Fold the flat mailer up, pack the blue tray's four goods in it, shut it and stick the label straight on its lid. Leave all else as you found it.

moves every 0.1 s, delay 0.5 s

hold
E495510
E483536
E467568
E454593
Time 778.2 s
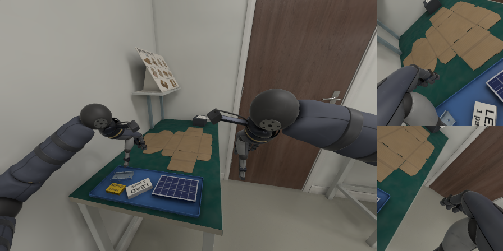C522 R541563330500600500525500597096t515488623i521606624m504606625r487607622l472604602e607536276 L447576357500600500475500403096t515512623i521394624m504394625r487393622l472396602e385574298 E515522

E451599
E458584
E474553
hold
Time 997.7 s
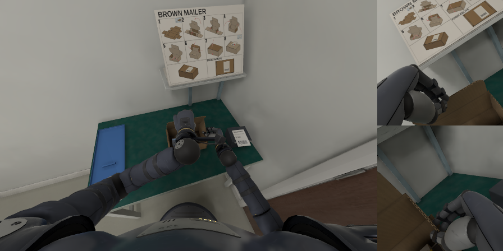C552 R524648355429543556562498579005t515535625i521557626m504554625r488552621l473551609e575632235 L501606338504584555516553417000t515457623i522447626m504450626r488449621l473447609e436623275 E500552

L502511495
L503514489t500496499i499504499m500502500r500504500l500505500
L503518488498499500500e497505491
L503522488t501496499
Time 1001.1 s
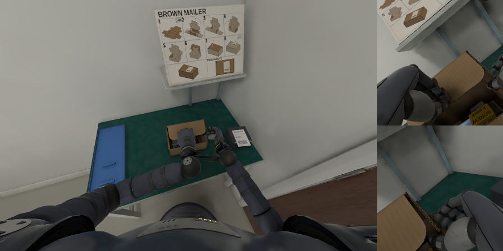C552 R524649355429543555561499579021t515529625i521566625m504564625r488564621l473565609e576631235 L500636338493583556510556418000t515456623i522447626m504451625r488450621l473448609e430626267 E500552

R524495496492495486500 L500503502498498500500
R527487509493493484500 L500503502498498500500
R522485515493491484500e543475540 L500503503498497499500
R515485520493490485500e535473544 L500503502498497499500i499503499
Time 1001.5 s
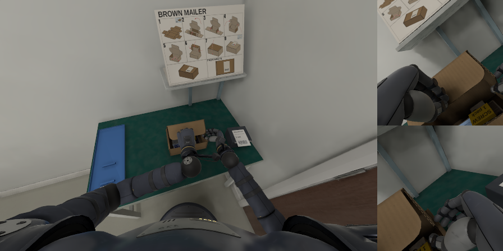C552 R526650350429548552560501580020t515529624i521564626m504564625r488564621l473567609e579631234 L500636338492583555511556418000t515456623i522447626m504451625r488450621l473448609e430626267 E500552

R507484524494488487500 L499503502498498499500
R501484527496486489500 L499503502498498500500
R496484529497484490500 L499503502498498500500
R493484530498483491500 L500502502499498499500
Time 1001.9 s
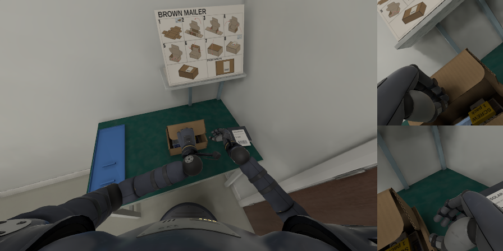C552 R535648349437566540552498585020t515529624i521564626m504564625r488564621l473567609e594625239 L500637339490584553513554417000t515456623i522447626m504450625r488450621l473448609e432626267 E500552

R490485530498483492500 L499503502499498499500
R488487527499482493500 L499503502499498500500
R486488523500482494500 L499503502499498500500
R485489517500482496500 L500502501499499500500
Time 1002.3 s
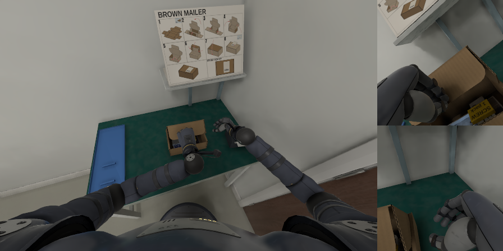C552 R538643359445580524535496594020t515529624i521564626m504564625r488564621l473567609e606614259 L500638339489586550517551416000t514457623i521447626m504450625r488450621l473448609e434627267 E500552

R483491511500481497500 L500502501
R479494506500481497500 L500502501
R474496501500481497500 L499502501
R469498498500481498500 L499502501
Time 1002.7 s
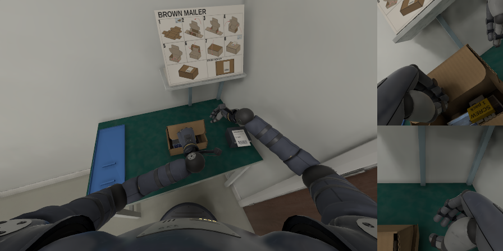C552 R534637370451587508508496600020t515529624i521564626m504564625r488564621l473567609e605604277 L500639340489587548520550415000t514457623i521447626m504450625r488450621l473448609e435627267 E500552

R467498498499482498500 L499503501
R466499497499482498500 L500503501t500498499i500502499
R466499497500481498500 L500503501
R466499496500481497500 L500502500501499500500
